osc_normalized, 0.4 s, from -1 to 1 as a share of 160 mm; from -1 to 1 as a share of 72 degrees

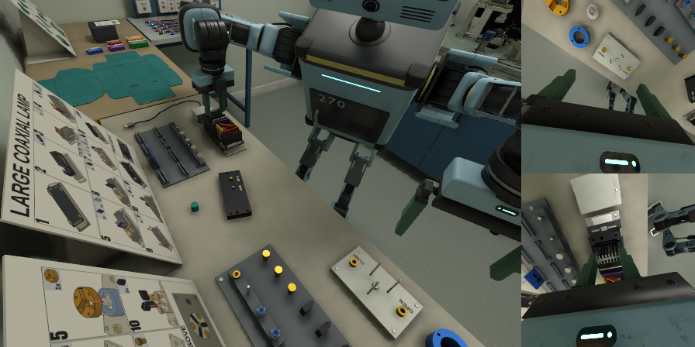R 383 -331 935, 0 -2 -100, -92 39 -1, 39. L 617 273 1049, 0 0 -100, 0 -100 0, 110. Base. Camera 912 133 1349, -63 -34 -70, -52 85 6

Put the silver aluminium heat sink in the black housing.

[0.000, 0.000, -0.072, 0.000, 0.000, 0.000, 0.47, 0.000, 0.000, 0.000, 0.000, 0.000, 0.000, -1.00, 0.000, 0.000, 0.000]
